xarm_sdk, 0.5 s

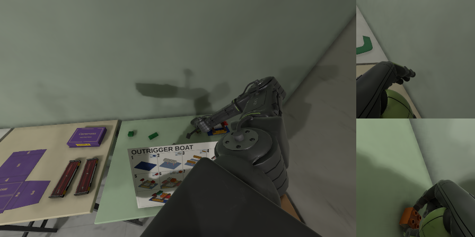R 319 -564 19, -13 -35 -93, 94 -34 0, 17, tips 15 24 125, 15 67 126, 6 43 74, -10 40 66, -22 39 59. L 575 163 556, 41 -84 -37, -89 -45 4, 96, tips 15 12 123, 21 -106 124, 4 -106 125, -13 -107 122, -28 -104 102. Base. Head -50 46. Camera 74 -63 689, 45 -53 -72, -76 -64 0
right.set_servo_cartesian([319.2, -564.3, 19.0, -179.9, 21.7, 70.2])
right.set_gripper_position(147)
right.move_thumb(15.4, 23.7, 125.1)
right.move_index(15.0, 67.5, 125.8)
right.move_middle(6.3, 43.3, 73.9)
right.move_ring(-9.8, 40.2, 66.0)
right.move_little(-21.5, 39.5, 59.4)
left.set_servo_cartesian([575.4, 162.6, 556.1, 174.5, -68.3, -58.3])
left.set_gripper_position(850)
left.move_thumb(15.0, 12.0, 123.1)
left.move_index(21.1, -105.7, 124.2)
left.move_middle(4.0, -106.2, 125.3)
left.move_ring(-12.6, -106.9, 121.5)
left.move_little(-28.2, -104.4, 102.2)
base.move(0.0, 0.0, 0.0)
head.move(-49.8, 45.9)

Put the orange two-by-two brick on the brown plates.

right.set_servo_cartesian([319.4, -564.5, 33.1, -179.9, 21.7, 70.2])
right.set_gripper_position(0)
right.move_thumb(16.4, 40.2, 119.9)
right.move_index(17.1, 51.5, 120.6)
right.move_middle(6.4, 43.4, 69.2)
right.move_ring(-9.8, 40.2, 61.3)
right.move_little(-20.5, 39.5, 56.4)
left.set_servo_cartesian([575.1, 162.5, 556.3, 174.4, -68.3, -58.2])
base.move(-0.1, -0.1, 0.0)
